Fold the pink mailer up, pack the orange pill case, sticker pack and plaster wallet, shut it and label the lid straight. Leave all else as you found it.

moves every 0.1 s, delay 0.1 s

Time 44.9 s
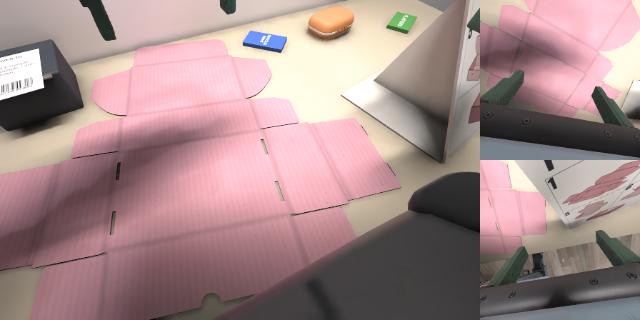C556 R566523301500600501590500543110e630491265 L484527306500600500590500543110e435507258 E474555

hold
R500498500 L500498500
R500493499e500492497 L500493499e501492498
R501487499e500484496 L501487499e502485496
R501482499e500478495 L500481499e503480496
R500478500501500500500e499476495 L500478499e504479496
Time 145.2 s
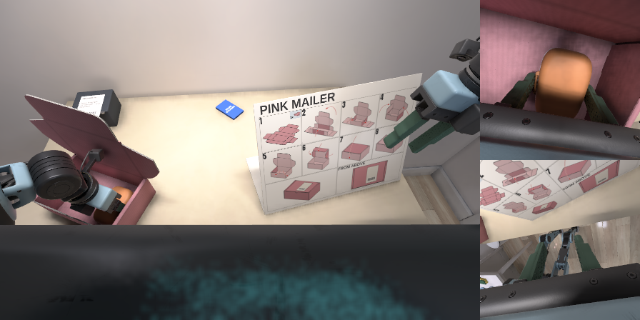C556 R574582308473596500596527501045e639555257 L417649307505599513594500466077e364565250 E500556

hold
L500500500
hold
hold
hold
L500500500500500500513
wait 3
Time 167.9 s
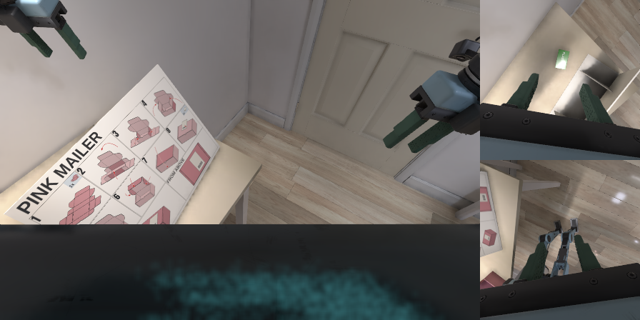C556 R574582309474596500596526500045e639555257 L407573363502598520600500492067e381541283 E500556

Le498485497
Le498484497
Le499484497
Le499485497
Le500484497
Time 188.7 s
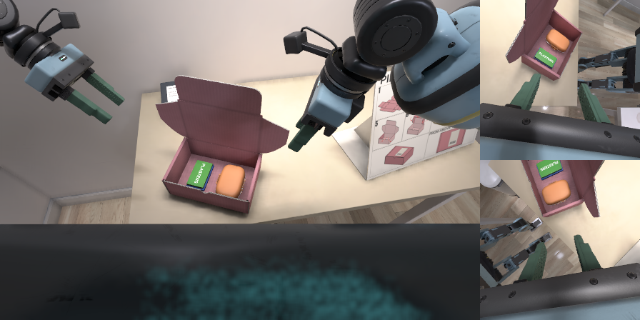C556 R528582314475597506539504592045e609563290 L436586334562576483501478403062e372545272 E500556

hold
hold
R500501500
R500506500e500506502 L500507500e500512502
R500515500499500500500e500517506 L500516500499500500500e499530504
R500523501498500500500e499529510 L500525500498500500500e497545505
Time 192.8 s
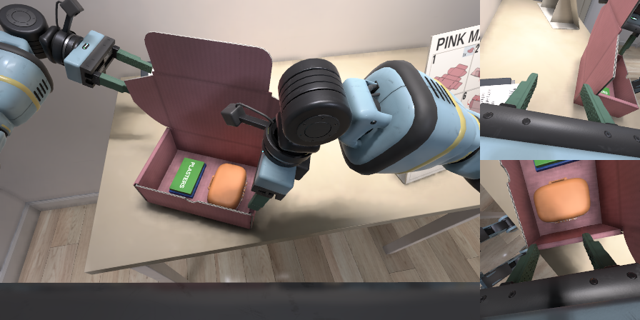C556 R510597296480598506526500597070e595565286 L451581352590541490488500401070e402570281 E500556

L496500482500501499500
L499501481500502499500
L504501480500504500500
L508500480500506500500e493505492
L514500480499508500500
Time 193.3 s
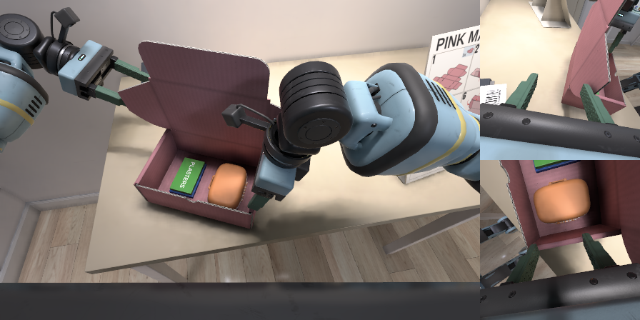C556 R510597296479598506526499597070e596565286 L452581342590541486485501401069e396576274 E500556

L519500480499509500500
L522501480500506500500
L522501481
L522500486
L520500490
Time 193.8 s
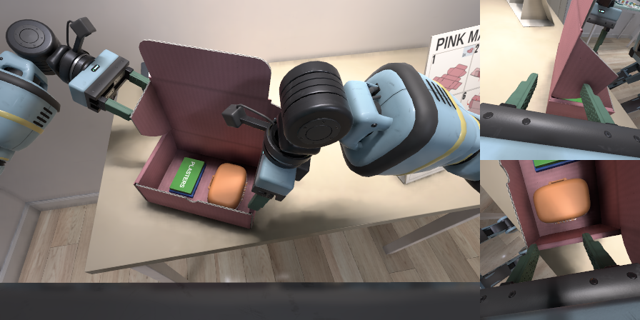C556 R510597296479598506526499597070e595565286 L461581331588541476474500403069e395580272 E500556

L513500495
hold
hold
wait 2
L501501502
hold
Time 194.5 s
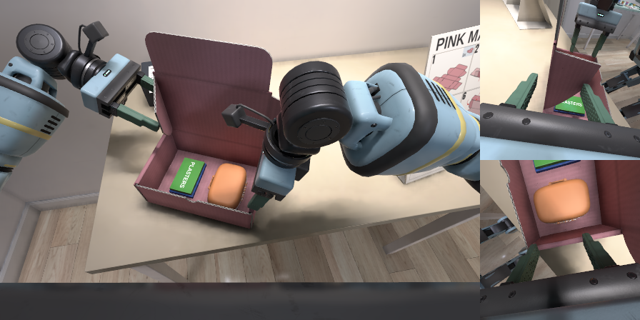C556 R510597296479598506526499597070e596565286 L466581328588541476474500404070e396582271 E500556

L501501502
hold
hold
hold
L510500502500500500460
L518500503500500500460
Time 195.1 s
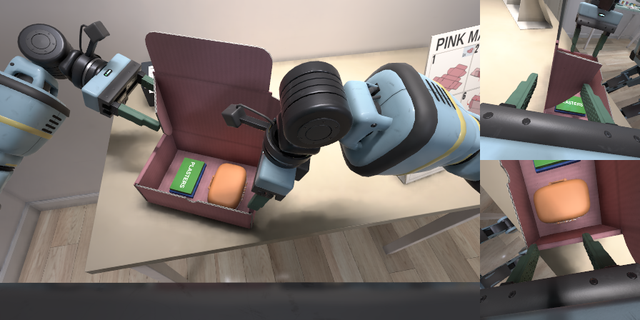C556 R510597296479598507526499597070e596565286 L467581328588541476474500404070e396582271 E500556

L519500504500500500460
L514501505500500500460
L509501505500500500467
R500508499
R500503499 L501500501
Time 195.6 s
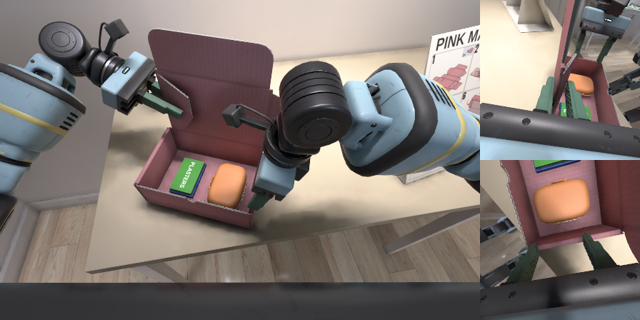C556 R510597296479598506526499597070e596565286 L474581330588541476473500404011e401582274 E500556

R502495499499501500500 L501500501
R511478496501501505500
R523464494503501510500 L501500500500499500497
R536468496504502515500
R544479501506503520500
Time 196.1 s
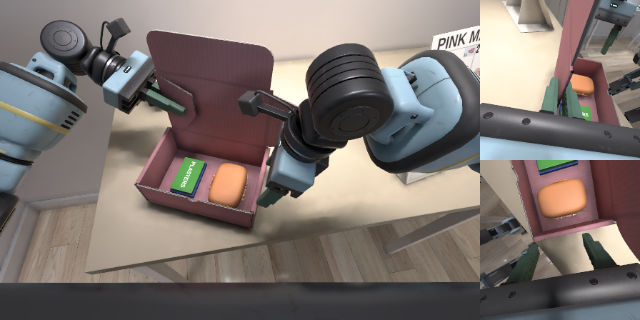C556 R515588294472596509527499596070e603562283 L475581330588541475473500404008e402582274 E500556

R548488513507503523500
R548495525507503524500
R541499538508503526500e545495434
R533501549509504527500e527498452
R518498558510505528500e506512479
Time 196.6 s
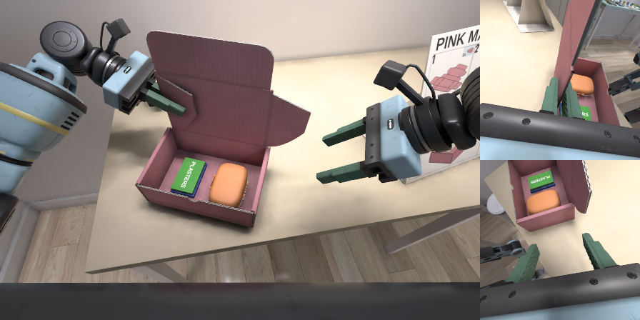C556 R540582304436574522532500595070e636562249 L475581330588541476473500404008e401582274 E500556

R502495561511505528500e489527502
R488496544507502519500
R479499520503499507500
R474498507501498501500
R475500504500498500500
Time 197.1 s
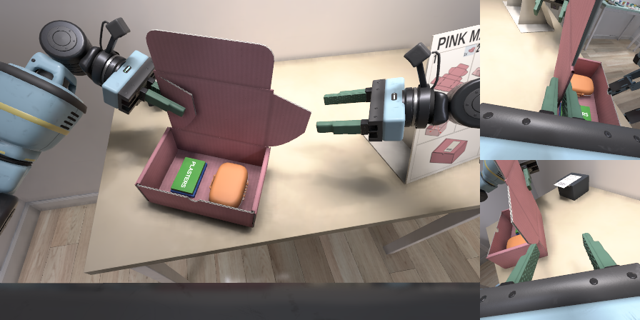C556 R540580328415541533536500593070e632572249 L475581330588541476473500404008e401582274 E500556

R483500497
R491500487
R493500481500499500500
R491500481
R487500483500498500500
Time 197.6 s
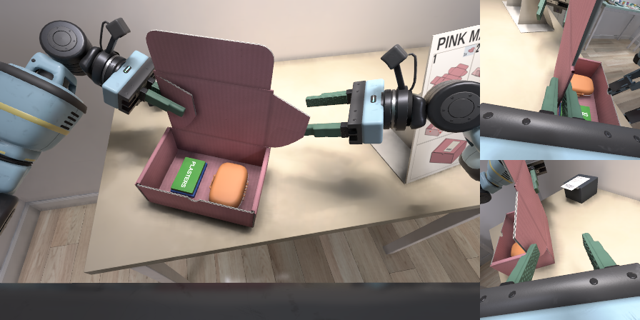C556 R532580325414541531535500594070e630573251 L475581330588541475473500404008e401582274 E500556

R483500485500496500500
R478500487500495500500
R475500490500495500500
R473500492500496500500e487504515
R472500493
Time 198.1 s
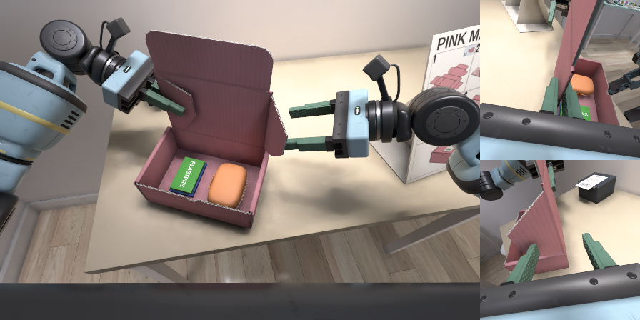C556 R522580317412541526528500596070e627575254 L475581330588541475472500404008e402582274 E500556

R473500496
R476500500
R485500503
R495500502500500500500
hold
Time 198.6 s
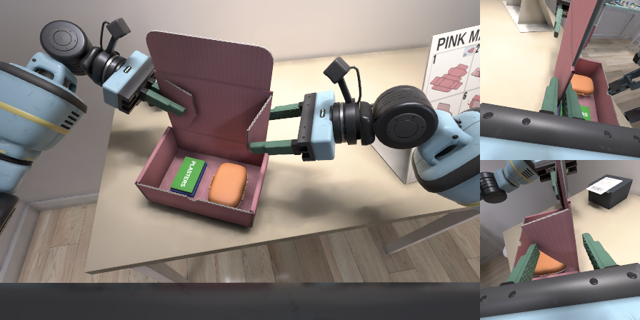C556 R510580316412541524526500596070e620578261 L475581330588541475473500404008e402582274 E500556

R500500500
R499500501500500500460 L500500500
R494500505500500500460
R487500510500500500460
R486501512500500500461
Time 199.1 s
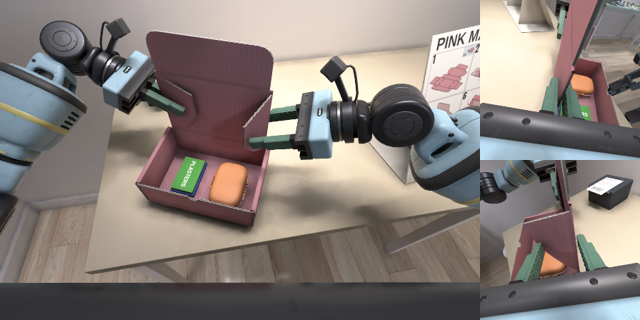C556 R508580317412541524526500597046e619578263 L475581330588541476473500404008e401582274 E500556

R488500510
R491500506
R493500502
R494500501500500501497
hold
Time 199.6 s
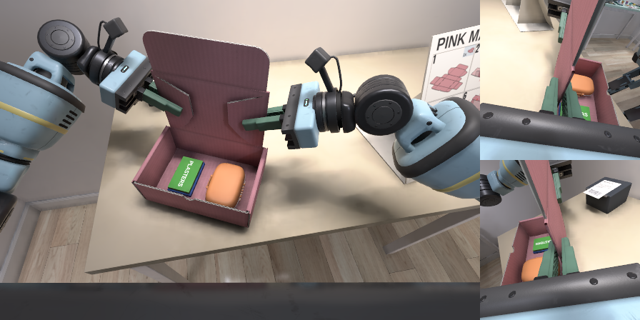C556 R505580322412541524526500596008e614579266 L473581330588541475473500404008e401581274 E500556

hold
L503500495500499499540
L499500492500499499540
L491501490500499499540
R499500500 L478501493500499500531e482499488
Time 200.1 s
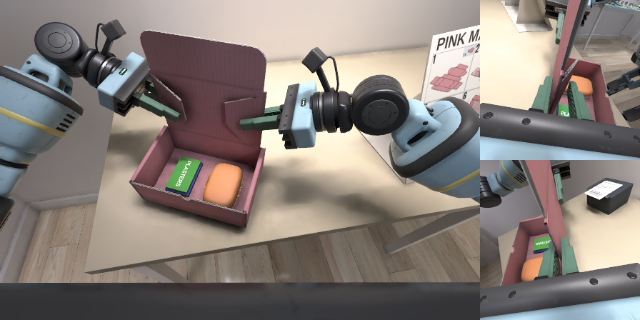C556 R503580322412541524526500597007e613580267 L473581328588541475473500404033e400582273 E500556

L466501498500498500500e479495489
L460498506501497501500
L470490515504497509500
L485481525508497518500
L500475538511497526500
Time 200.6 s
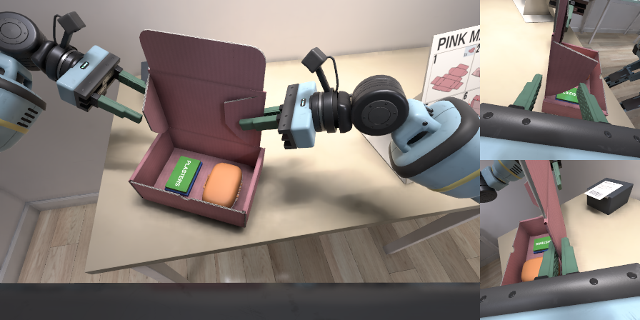C556 R503580322412541524526500596007e614580267 L457578331585550481477502403056e392578270 E500556

L511471545513498530500
L523468541514499530500
L533467530513499528500
L542468513511498524500
L549470499509498519500e536464516
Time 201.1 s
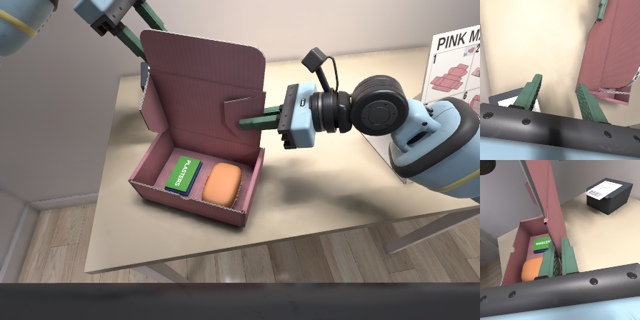C556 R503580322412541524526500596007e613580267 L467561350548587500476513404056e407552289 E500556

L552473488507499515500e531463511
L550476482505500512500e529465507
L542481482504500509500e526472504
L533485485503500506500e521476502
L518492492502500503500
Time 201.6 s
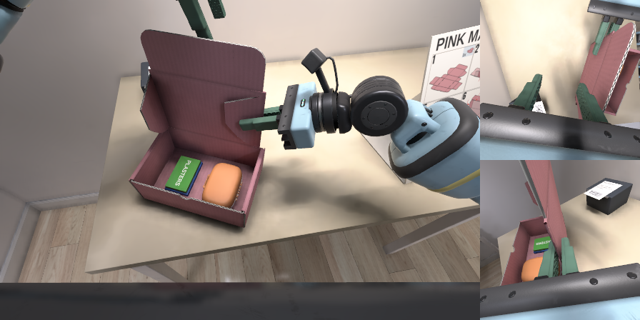C556 R503580322412541524526500596007e613580267 L493548343526596510474517405056e424533295 E500556

hold
hold
hold
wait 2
L500500499
hold
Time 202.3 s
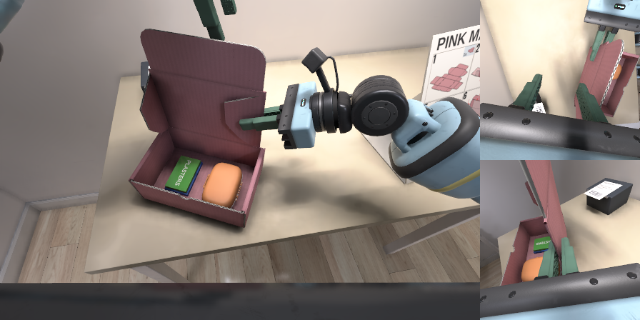C556 R503580322412541524526500596007e613580267 L495547342524596511474518405056e427529295 E500556

L500500499
hold
hold
hold
L494501492498500501500e491496498
L488501483496501501500e482494496
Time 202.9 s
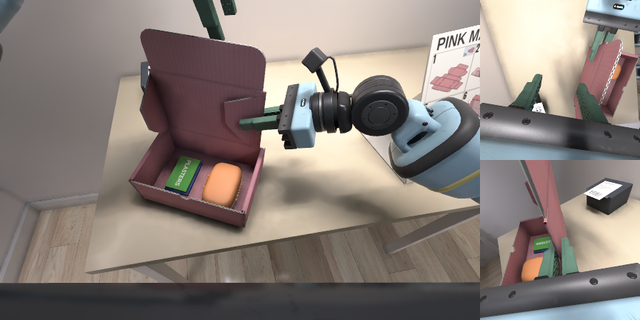C556 R503580322412541524526500596007e613580267 L495547341524596511473517405056e427529295 E500556

L488501482494501502500e487494497
Re501497500 L493502483492500502500e495494498
L496506483490500503500e496496498
L496507482491500502500e494493498
L495512482490500503500e494496498
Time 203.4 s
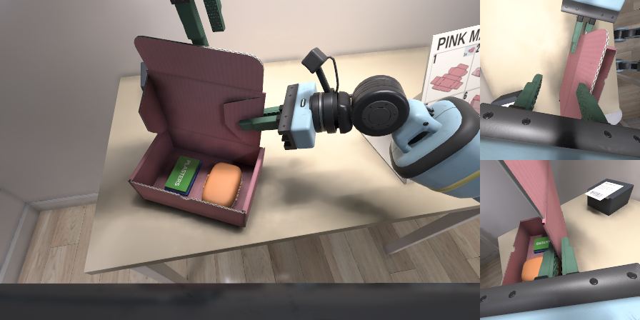C556 R503580321412540524526499597007e614579267 L491548331521598498472504404056e421526293 E500556

L495515483490500503500e496499499
L496519486491500503500e495503499
L497522488491500503500e497504500
L497523491491500503500e500506501
L498522495491500502500
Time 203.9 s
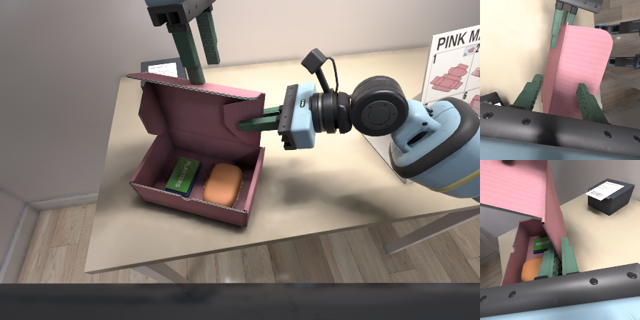C556 R503580322412540523525499597007e614579267 L488557323516597481473485405056e419525293 E500556

L499520497492500502500
L499520499494500502500
L500513500497501501500
hold
hold
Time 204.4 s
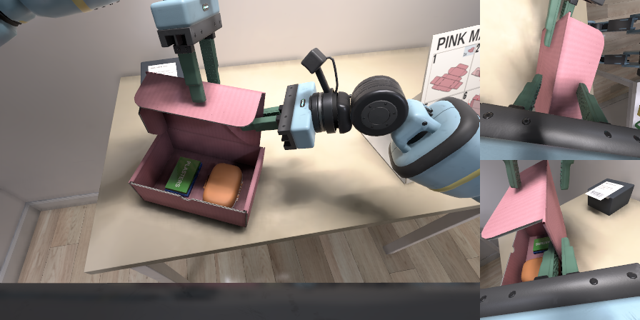C556 R503580322412540523525499597007e613579267 L488564322513594470473474407056e421530294 E500556

hold
R506500500499501500540
R514500498499501500540
R529500494499501500540
R540499493499501500540
R547494500499500498540
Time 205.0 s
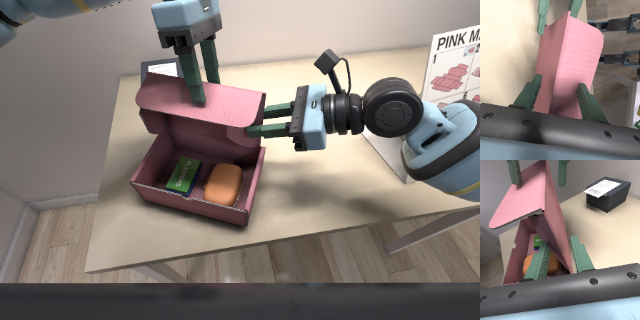C556 R510580320412541524526500597042e619578263 L488564322513594470473474407057e421530294 E500556

R546488511498500496540
R530485529497500494540
R508486544496499492500
R483494549496499492500e465488546
R465504546497500492500
